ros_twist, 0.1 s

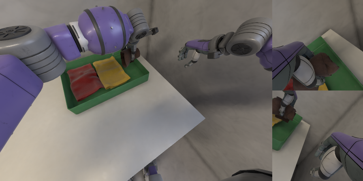R 482 -318 177, 17 3 -99, 97 18 17, 32, tips 15 23 124, 21 70 126, 4 71 125, -13 71 122. L 619 -79 145, 0 0 -100, -96 -27 0, 24, tips 15 -26 124, 21 -65 125, 4 -66 125, -13 -60 122. Base. Head -12 56. Camera 161 -15 485, 55 -12 -83, -21 -98 0

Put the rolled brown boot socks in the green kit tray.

right_twist: {linear: {x: 0.000, y: 0.000, z: 0.000}, angular: {x: 0.00, y: 0.00, z: 0.00}}
right_gripper: {position: 0.031}
right_thumb: {thumb_x: 0.000, thumb_y: 0.000, thumb_z: 0.000}
right_index: {index_x: 0.000, index_y: 0.000, index_z: 0.000}
right_middle: {middle_x: 0.000, middle_y: 0.000, middle_z: 0.000}
right_ring: {ring_x: 0.000, ring_y: 0.000, ring_z: 0.000}
left_twist: {linear: {x: -0.001, y: -0.003, z: -0.063}, angular: {x: 0.00, y: 0.00, z: 0.05}}
left_gripper: {position: 0.023}
left_thumb: {thumb_x: 0.000, thumb_y: 0.000, thumb_z: 0.000}
left_index: {index_x: 0.000, index_y: 0.000, index_z: 0.000}
left_middle: {middle_x: 0.000, middle_y: 0.000, middle_z: 0.000}
left_ring: {ring_x: 0.000, ring_y: 0.000, ring_z: 0.000}
cmd_vel: {linear: {x: 0.000, y: 0.000}, angular: {z: 0.00}}
head: {pan: 0.00, tilt: 0.00}
